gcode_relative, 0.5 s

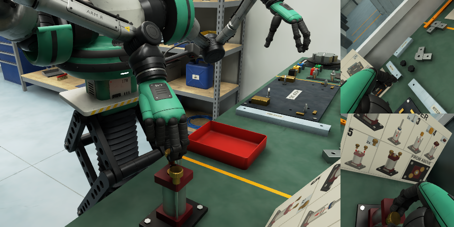R 410 -124 147, -1 1 -100, 95 -33 -1, 18, tips 15 31 124, 24 63 125, 6 63 125, -10 41 59, -21 40 53. L 315 447 258, 1 0 -100, -100 0 -1, 96, tips 15 12 123, 21 -106 124, 4 -106 125, -12 -107 122, -28 -104 102. Base. Camera 777 -443 435, -69 60 -40, 66 75 -2

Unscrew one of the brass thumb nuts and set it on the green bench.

T1 G91 G1 X-0.3 Y-1.1 Z-0.2 A-0.4 B-0.3 C50.6 S2.9
T1 M100 (ring) -0.3 1.6 -2.4
T1 M100 (little) -0.6 1.5 -1.8
